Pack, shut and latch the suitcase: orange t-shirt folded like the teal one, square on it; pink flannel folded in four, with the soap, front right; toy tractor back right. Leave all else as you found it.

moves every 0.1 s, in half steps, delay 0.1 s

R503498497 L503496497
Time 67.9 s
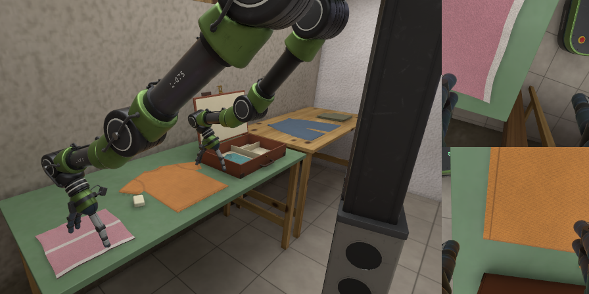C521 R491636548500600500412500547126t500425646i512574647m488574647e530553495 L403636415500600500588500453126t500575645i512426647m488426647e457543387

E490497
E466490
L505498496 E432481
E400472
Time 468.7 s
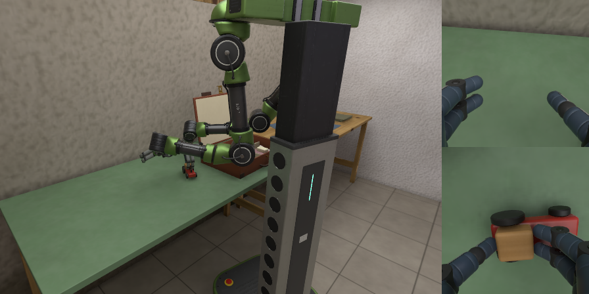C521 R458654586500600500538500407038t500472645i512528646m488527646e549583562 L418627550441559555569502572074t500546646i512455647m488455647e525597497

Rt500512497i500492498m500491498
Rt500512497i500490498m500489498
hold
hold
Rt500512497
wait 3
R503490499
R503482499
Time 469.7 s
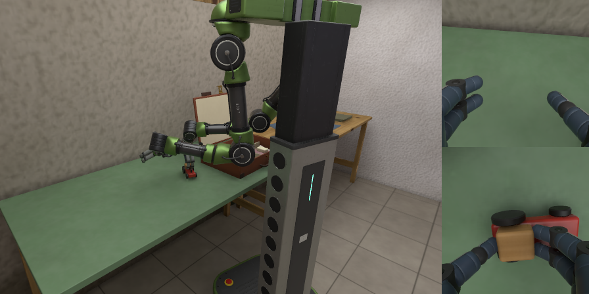C521 R458654586500600500538500407035t500474644i512526646m488526646e549583562 L418627550441559555569502572074t500546646i512455647m488455647e525597497

R506466499501502503500
R507454500501504503500
R512442500499508502500
R518436502500510500500
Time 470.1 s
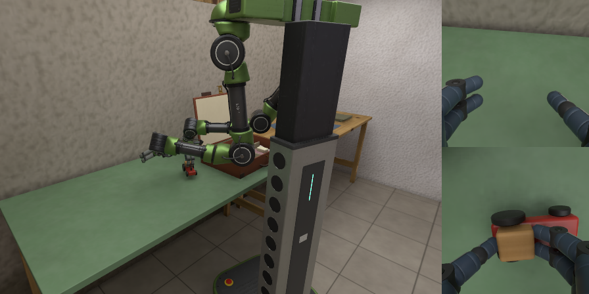C521 R458649586499600500536500407035t500474644i512526646m488526646e551584562 L418627550441559555569502572074t500546646i512455647m488455647e525597497

R526434507500512500500
R536432511500514500500
R546436517500516500500
R553440522501516498500
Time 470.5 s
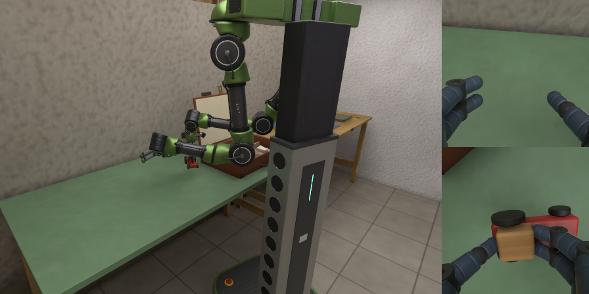C521 R463637587499600500529500404035t500474644i512526646m488526646e555587562 L418627550441559555569502572074t500546646i512455647m488455647e525597497

R557450526499516497500
R559458530498516499500
R557470534498516499500
R553480536500516500500
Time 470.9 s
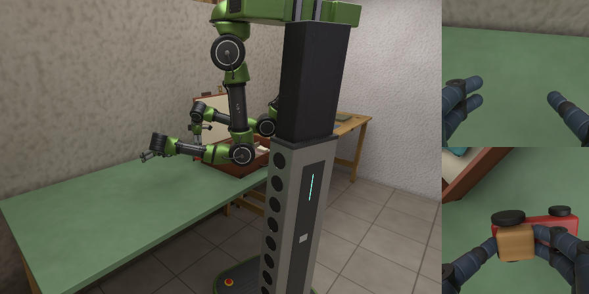C521 R472629592499600500520500402035t500474644i512526646m488526646e561590563 L418627550441559555569502572074t500546646i512455647m488455647e525597497

R552486538501518498500
R554490539501518498500
R557490541500518500500
R558490544500518500500
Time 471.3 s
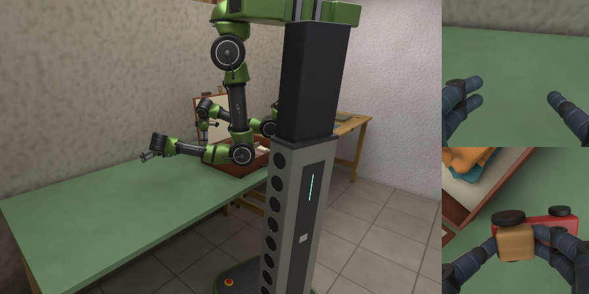C521 R481627599499600500510500400035t500474644i512526646m488526646e566592565 L418627550441559555569502572074t500546646i512455647m488455647e525598497

R558490546500518500500
R560492548500518500500
R562494549500520500500
R560494550500520500500
